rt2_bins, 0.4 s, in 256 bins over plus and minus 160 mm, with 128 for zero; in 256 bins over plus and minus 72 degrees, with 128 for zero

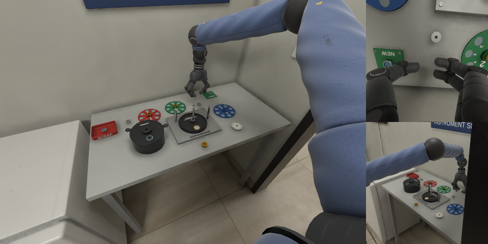R 929 -308 42, -1 0 -100, -17 99 0, 29, tips 0 -27 159, 15 25 161, -15 25 160. Base. Head -13 43. Camera 138 -24 569, 71 -17 -68, -23 -97 0

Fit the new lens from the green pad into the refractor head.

0 148 63 121 128 128 128 206 128 128 128 128 128 128 128 128 128 128 128 128 128 128
